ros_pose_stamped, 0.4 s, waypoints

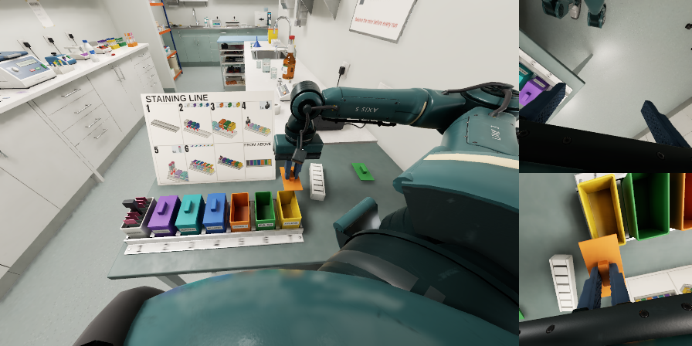R 333 -318 120, 1 1 -100, 51 86 1, 13. L 300 249 277, 0 0 -100, 0 100 0, 110. Base. Head -34 45. Camera 97 -46 468, 59 -40 -70, -57 -82 0
right_pose: {position: {x: 0.3327, y: -0.3181, z: 0.1197}, orientation: {x: 0.267, y: 0.964, z: 0.004, w: 0.003}}
right_gripper: {position: 0.0131}
left_pose: {position: {x: 0.2995, y: 0.2493, z: 0.2772}, orientation: {x: -0.001, y: 1.000, z: 0.000, w: 0.001}}
left_gripper: {position: 0.1100}
base: {forward: 0.0000, left: 0.0000, turn_left: 0.000}
head: {pan: -0.601, tilt: 0.778}

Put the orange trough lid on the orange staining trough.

right_pose: {position: {x: 0.3470, y: -0.2012, z: 0.1319}, orientation: {x: 0.267, y: 0.964, z: 0.006, w: 0.001}}
right_gripper: {position: 0.0091}
left_pose: {position: {x: 0.2995, y: 0.2495, z: 0.2769}, orientation: {x: -0.001, y: 1.000, z: 0.000, w: 0.000}}
